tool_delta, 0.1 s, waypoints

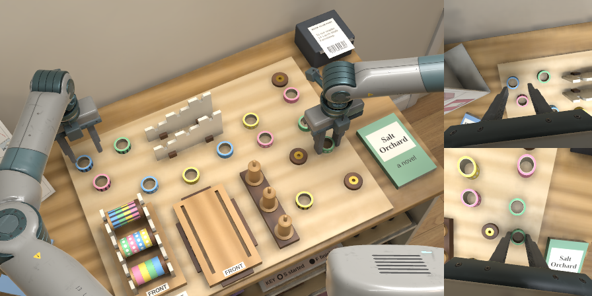R 196 1250 714, 0 100 0, 91 -1 42, 39. L -387 1198 681, 0 100 -1, 91 0 42, 54. Base. Camera 1279, -4 87 49, 100 5 0

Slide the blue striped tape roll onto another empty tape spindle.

R500500470501500500497 L506483516500501500500 B500500500
